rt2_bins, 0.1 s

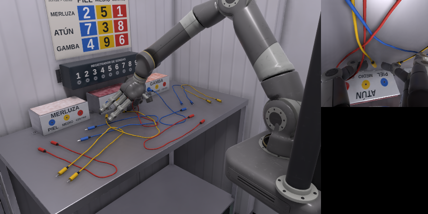R 706 215 13, 38 28 -88, -29 94 17, 32, tips 0 -29 158, 30 115 165, 0 27 160, -30 115 165. Base. Camera -266 682 475, 76 -52 -39, -58 -82 -2

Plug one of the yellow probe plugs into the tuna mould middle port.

0 128 128 128 128 128 128 192 128 127 127 128 127 129 128 128 128 128 128 128 128 128 128
